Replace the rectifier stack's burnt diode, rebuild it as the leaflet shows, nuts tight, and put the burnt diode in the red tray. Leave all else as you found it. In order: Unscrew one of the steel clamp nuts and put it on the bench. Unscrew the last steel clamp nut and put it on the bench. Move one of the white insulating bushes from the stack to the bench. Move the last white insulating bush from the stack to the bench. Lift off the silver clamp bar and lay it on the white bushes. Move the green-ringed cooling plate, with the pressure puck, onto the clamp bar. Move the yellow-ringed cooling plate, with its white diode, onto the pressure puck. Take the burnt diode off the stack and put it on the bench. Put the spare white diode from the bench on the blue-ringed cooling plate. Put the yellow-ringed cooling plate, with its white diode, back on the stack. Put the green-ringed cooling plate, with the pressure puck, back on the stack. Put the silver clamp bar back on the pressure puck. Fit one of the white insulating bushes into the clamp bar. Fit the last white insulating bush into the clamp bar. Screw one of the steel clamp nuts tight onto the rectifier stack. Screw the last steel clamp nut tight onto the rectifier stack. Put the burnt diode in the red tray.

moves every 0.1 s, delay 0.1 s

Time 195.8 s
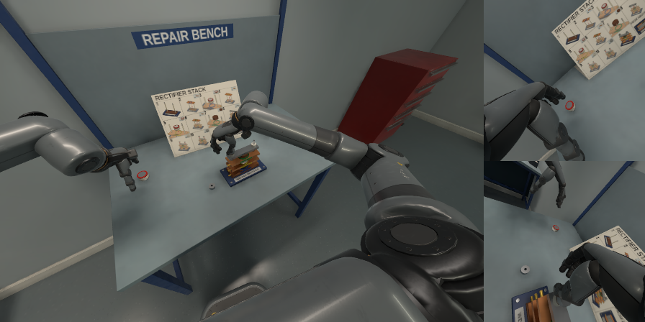C547 R485608365500600500404500527027t521527623i526571624m506570624r487541566e585574316 L410605332500600500543500410096t517513622i529394623m506393625r482393621e376538234 E481547

R510501519500504500500t493490501
R503501521500504500500t491495501
R492500517500504500500t493501500 L499501501
R487500511500504499500t499504500
R486499503500504500500t503505499
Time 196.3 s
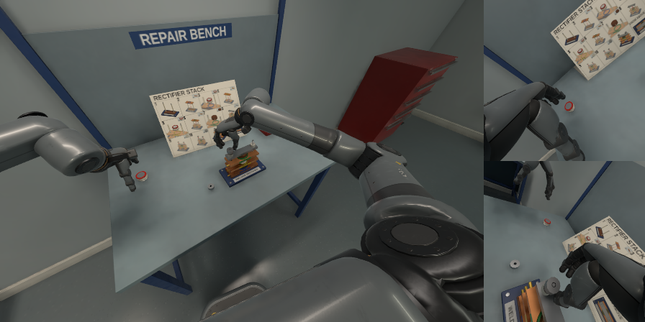C547 R484609372500600499406500534036t513518624i526571624m506570624r487541566e581574317 L409605332500600500543500410096t517513622i529394623m506393625r482393621e375538233 E481547

R486499496501504500500t504506499 L499500498
R488499491500505500500t506507499 L500500499
R491499485500505500500t507506500
R497500482500505500500t508502501
R506501483500505500500t506497501 L500499499
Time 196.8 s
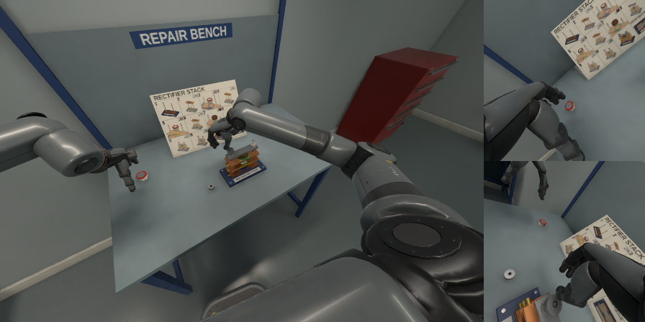C547 R479608369500600500409500541025t516529622i526571624m506570624r487541566e579575318 L409605332500600500543500410096t517513622i529394623m506393625r482393621e375538233 E481547

R513501490500505500500t503496501
R516501497500505500500t500495501
R515500503500505500500 L501500501
R514500508500504500500t496495501
R511500514500504500500t494495501 L501500500
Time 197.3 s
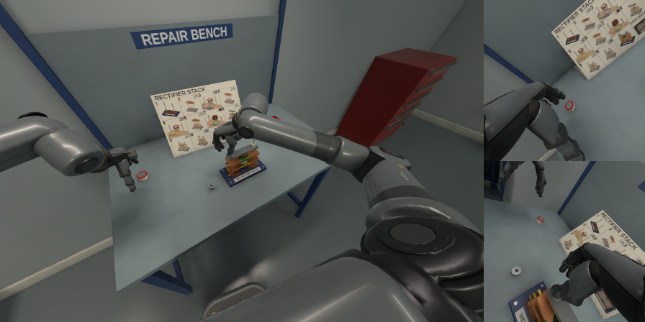C547 R485608366500600500413500549029t524525624i526571624m506570624r487541566e585576315 L409605332500600500543500410096t517513622i529394623m506393625r482393621e375538233 E481547

R507500519500505500500t493497500
R499501520500505500500t492502499 L501500502
R491501516500504500500t494507499
R485499508500504500500t496509499
R484499501500504500500t499508499
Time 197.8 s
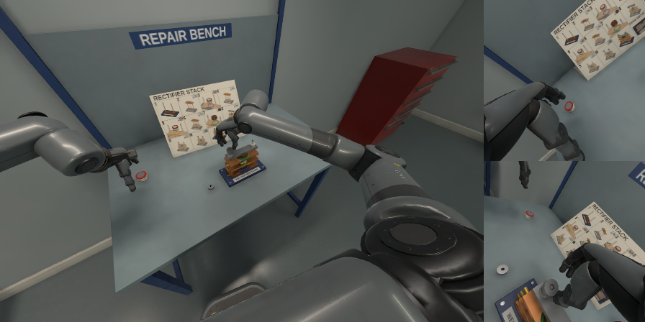C547 R485609373500600499418500557035t514519624i526571624m506570624r487541566e583575315 L409604332500600500543500410096t517513622i529394623m506393625r482393621e375538233 E481547

R485498494501504500500t502507499 L499500498
R488499488500505500500t505505499
R494500484500505500500t506502500
R502501485500505500500t505497501
R510501488500505500500t503496501 L501499500
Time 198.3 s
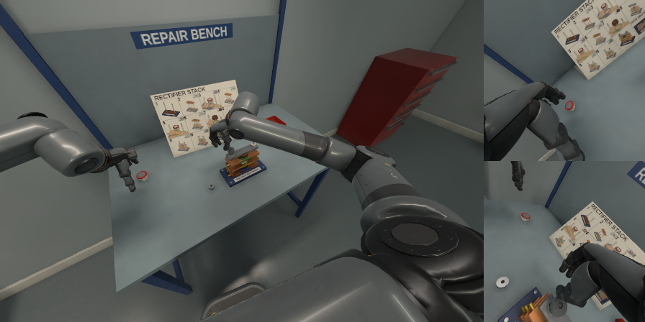C547 R480608369500600500423500563025t516529622i526571624m506570624r487541566e580577317 L409605332500600500543500410096t517513622i529394623m506393625r482393621e375538233 E481547

R515501493500504500500t502494501
R516501500500504500500t499493501
R516500505500505500500t497494501e512495495 L501500501
R511500506t495496501
Rt495500500
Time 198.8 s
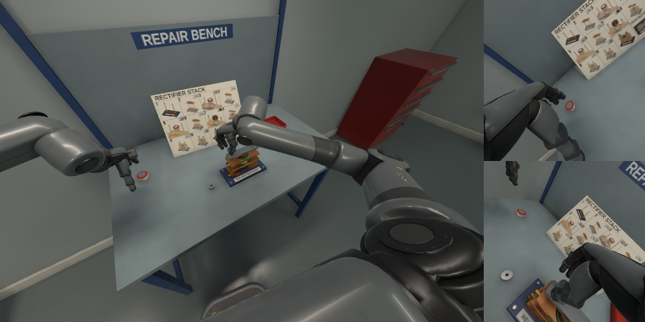C547 R487608368500600500428500570035t520520624i526571624m506570624r487541566e585577314 L409605332500600500543500410096t517513622i529394623m506393625r482393621e375538234 E481547

Rt496502500
Rt498504500
Rt499505500 L499500499
Rt500506499
Rt500507499
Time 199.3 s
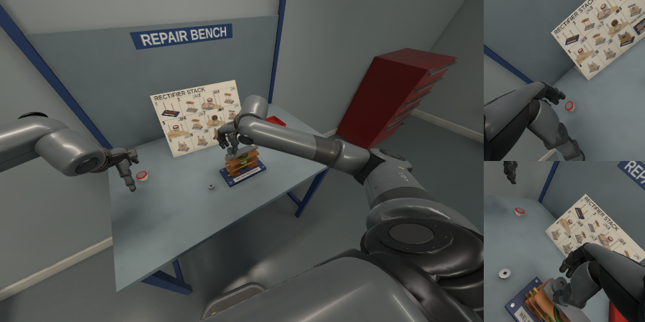C547 R487608368500600500428500570036t515518624i526571624m506570624r487541566e586577314 L409605332500600500543500410096t517513622i529394623m506393625r482393621e375538234 E481547

Rt501507499
Rt501507499
Rt502506499m500499500
R501500498t502504499i500496500m500495500
R504500494t501503499
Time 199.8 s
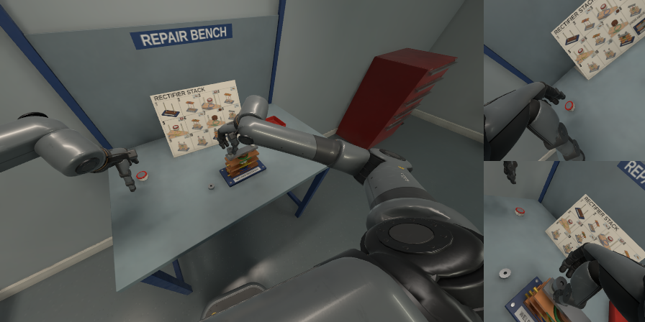C547 R488608368500600500428500570032t516520624i526570624m506569624r487541566e586576314 L409605332500600500543500410096t517513622i529394623m506393625r482393621e375538233 E481547

R504500494500495500500t501502500i500496500m500495500
R502500497500490500500i500496500m500495500
R501499499500486500500t500499500i500496500m500495500
R500499500500485500500i500496500m500501500
R500500500500485500500t500501500i500501500m500499500
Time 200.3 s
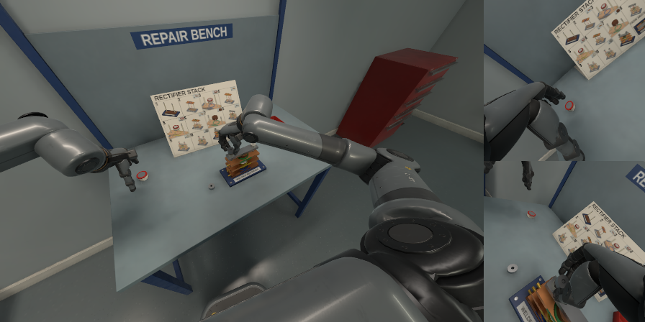C547 R489608366500600500417500555026t517522623i525564625m506563625r487541566e588575313 L409605332500600500543500410096t517513622i529394623m506393625r482393621e375538233 E481547

R501500500500486500500t500506500i500499500m500497499
R501499500500486500500t501512498i500496499m500494498r500500497
R501500500500485500500t501516497i499493498m500492497
R500500499500489501500r500500497
Rt501514497i499491498m500490497r500500497
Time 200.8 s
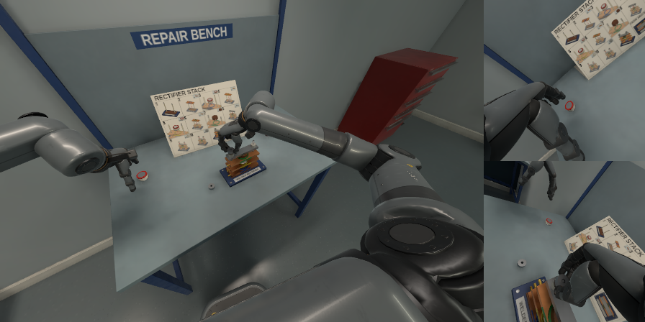C547 R489609366500600500406500534020t517527623i525563624m506562625r487541564e588573314 L409605332500600500543500410096t517513622i529394623m506393625r482393621e375538233 E481547

Rt501511497i499493498m500492497
Rt501509498i500494499m500493498r500500497
Rr500500497
R501499500500495499500
R501499500500487499500r500501498
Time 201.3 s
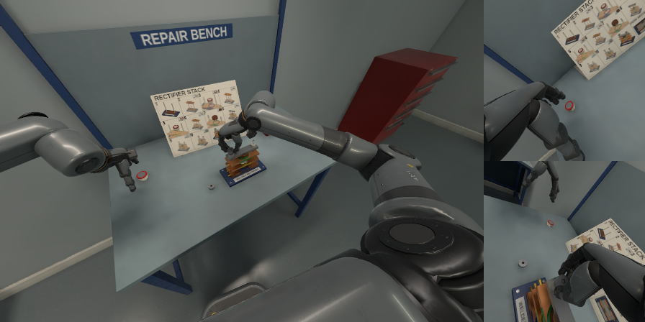C547 R489608366500600500405499531020t517527623i525563625m506562625r487541559e588573314 L409605332500600500543500410096t517513622i529394623m506393625r482393621e375538233 E481547

R501499500500482500500t501511497i499493498m500492497r500501498
R501498499500481500500t501513496m500492496
R501497499500484500500t501515496i499492497m500491496r500501499
R501495500500487500500
R501489501500492500500t501514497
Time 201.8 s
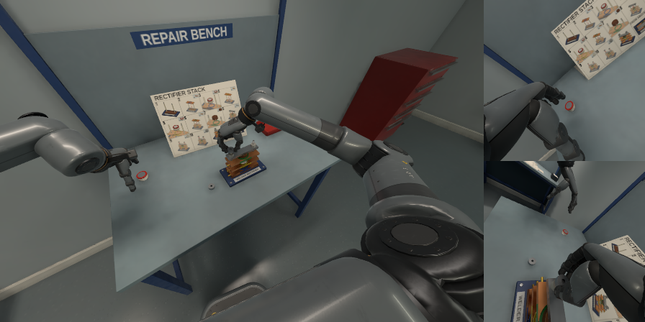C547 R489608366500600500400500502019t517527623i525563625m506561625r487542557e585572316 L409605332500600500543500410096t517513622i529394623m506393625r482393621e375538233 E481547

R501482501t500513497
R505482505500502500500r500501500
R510488512500505500500t500510498i500495499m500494498
R517495523499509500500
R523498534499514500500
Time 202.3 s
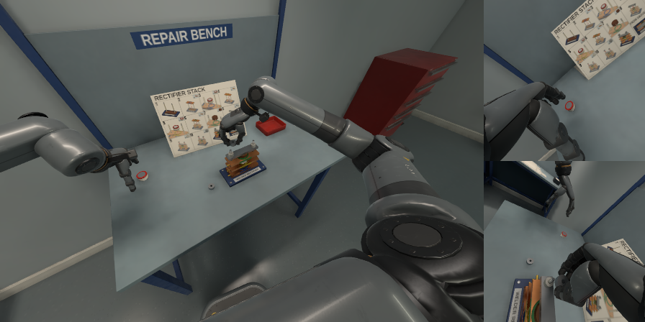C547 R492601370500600500400500502020t517526624i525563625m506561625r486543557e584570318 L409605332500600500543500410096t517513622i529394623m506393625r482393621e375538233 E481547

R528500541500516500500m500494497
R531499544501517500500t501511497e504492500
R532499546501518500500
R533499546500518500500t501513497i500494498m500493497
R532500545500518500500t501514497i500493498m500492497
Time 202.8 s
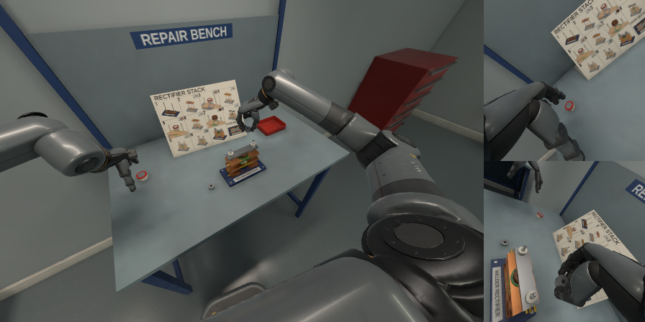C547 R508601393500600499405500532020t517526623i525563625m506561625r486543557e585566318 L409605332500600500543500410096t517513622i529394623m506393625r482393621e375538233 E481547

R531500545501518500500t501515496
R527505539501517500500
R522510531501515500500
R515520522501510500500
R510529514
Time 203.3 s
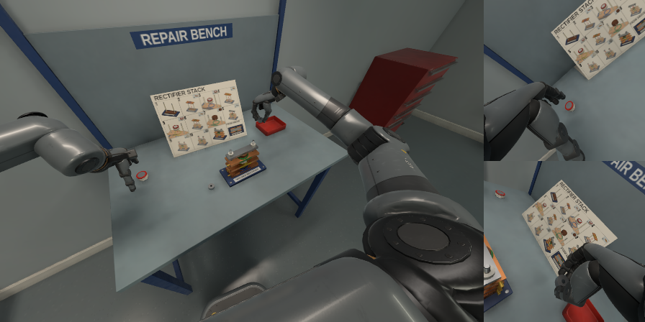C547 R522604413499600500419500559019t517527623i525562625m506561625r486543557e580565320 L409605332500600500543500410096t517513622i529394623m506393625r482393621e375538233 E481547

R504542507
R501550503
R500555500t502514497e493518497
R500553500t502515496
R500546500
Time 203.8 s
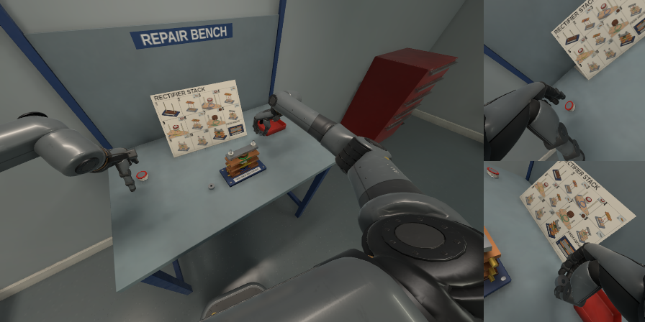C547 R524628416499600500420500560019t517527623i525562625m506561625r486543557e576573320 L409605332500600500543500410096t517513622i529394623m506393625r482393621e375538233 E481547

R499535500t501515496
R500519500
R500507499500501500500t501514497
Rt501512497i500494498m500493497
Rt501510497i500495498m500494497
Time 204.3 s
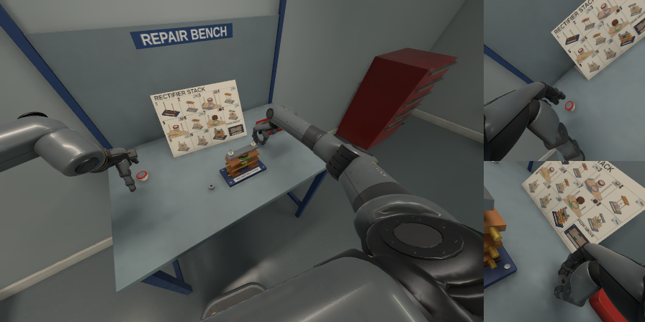C547 R524641416499600500420499560019t517526623i525562625m506561625r486543557e571578320 L409605332500600500543500410096t517513622i529394623m506393625r482393621e375538233 E481547

hold
R500502501
R500504501501500500500
R500504501
R500504500
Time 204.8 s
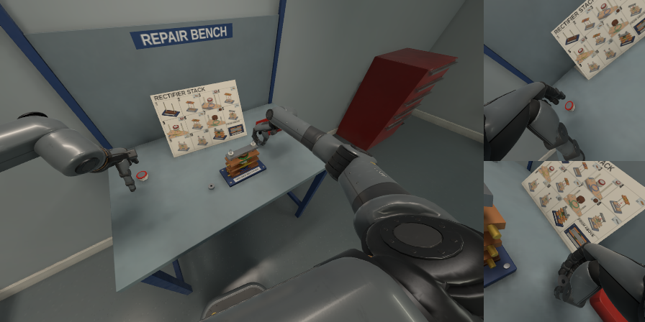C547 R524642416499600501420499561020t517526623i525562624m506561624r486543557e571579320 L409605332500600500543500410096t517513622i529394623m506393625r482393621e375538233 E481547

R500504500
R500505500
R500505500
R500505500
R500500500t500511498
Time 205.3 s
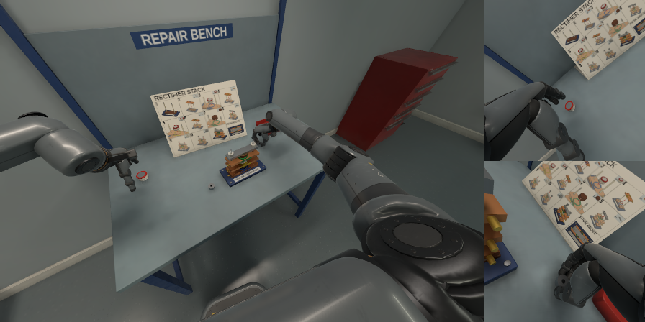C547 R524644416499600501420499561019t517526623i525562624m506561624r486543557e570579320 L409605332500600500543500410096t517513622i529394623m506393625r482393621e375538233 E481547

Rt500512498m500494498
hold
R500500500
hold
hold
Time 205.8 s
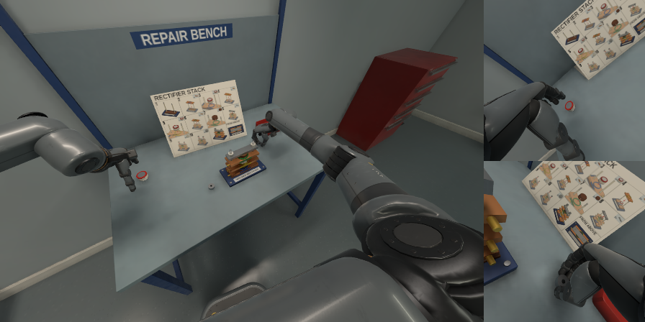C547 R524644416499600501420499561019t517526623i525562624m506561625r486543557e570579320 L409605332500600500543500410096t517513622i529394623m506393625r482393621e375538233 E481547

hold
R500501500t500505499i500498500m500497499
Rt500499500i500501500m500501500
R500500500
Rt500498500i500502500m500502500
R500497500t500498500i500502500m500502500
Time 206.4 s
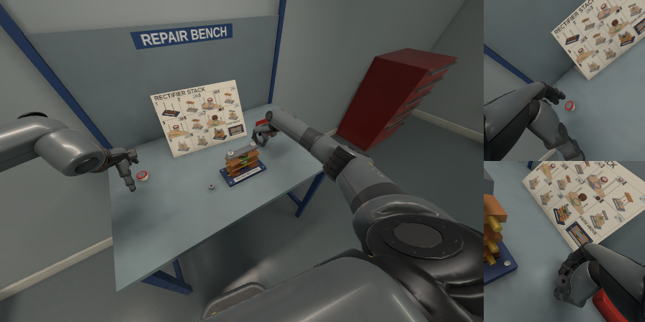C547 R524644416499600501420499561023t516524624i525564624m506563625r486543557e570579320 L409605332500600500543500410096t517513622i529394623m506393625r482393621e375538233 E481547

R500486500t500496500i500504500m500504500
R500472500t500496500i501506500m500508500r500498504
R501459499t500498500r500497506
R500450499t500501500r500498507
R500446498r500499505
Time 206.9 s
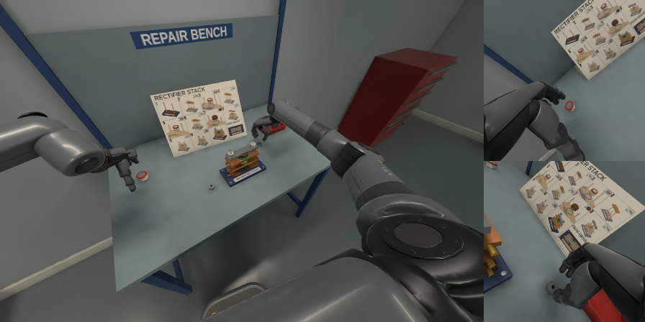C547 R524631416499600501420499561034t516521623i526571624m506571625r487541561e574576320 L409605332500600500543500410096t517513622i529394623m506393625r482393621e375538233 E481547

R498447495r500500504
R496453489
R494461481499502499500e520486493
R491471472499508499500e527488488
R488481463499513500500e530494483
